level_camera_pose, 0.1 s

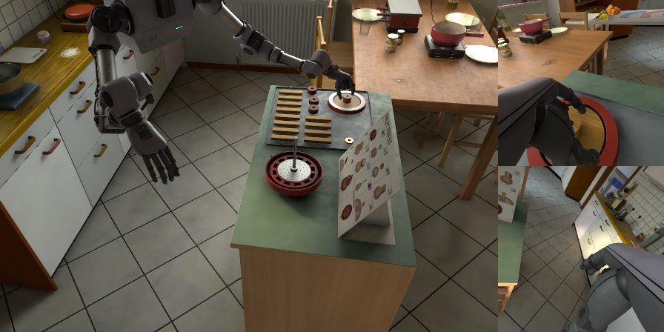R -269 747 828, 0 100 0, 72 0 -70, 96, tips 15 -12 123, 26 105 124, 5 106 125, -16 106 122, -40 102 103. L 433 1051 1639, 22 88 -41, -82 -6 -58, 36, tips 15 -12 124, 24 -81 125, 5 -43 74, -11 -40 66, -27 -37 60. Base. Camera 1929, -2 67 74, 100 3 0
R433687457500600500572500430096t500500500i500500500m500500500r500500500l500500500 L608763660522588459418494442036t500500500i500500500m500500500r500500500l500500500 B500500500

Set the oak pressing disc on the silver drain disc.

L611765667526588461422495438036i500501500
